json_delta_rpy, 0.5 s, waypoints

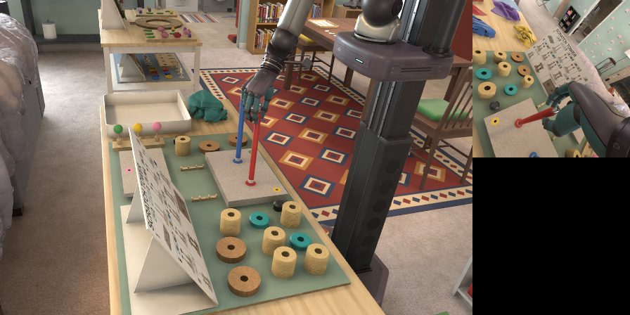R 455 75 280, 1 -1 -100, 84 55 0, 26, tips 15 26 124, 24 67 125, 6 67 125, -10 40 66, -22 39 60. Base. Camera 881 1063 773, -30 -80 -51, -95 31 8

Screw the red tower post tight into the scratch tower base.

{"arm": {"position": {"x": 0.0, "y": -0.6, "z": 0.0}, "rotation": {"roll": 0.4, "pitch": -0.1, "yaw": 68.8}, "grip": 0.28, "thumb": {"thumb_x": 0.2, "thumb_y": 0.1, "thumb_z": 0.0}, "index": {"index_x": 0.0, "index_y": 0.1, "index_z": 0.0}, "middle": {"middle_x": 0.0, "middle_y": 0.2, "middle_z": 0.1}, "ring": {"ring_x": 0.0, "ring_y": -0.1, "ring_z": -0.4}, "little": {"little_x": 0.1, "little_y": 0.1, "little_z": -0.5}}}
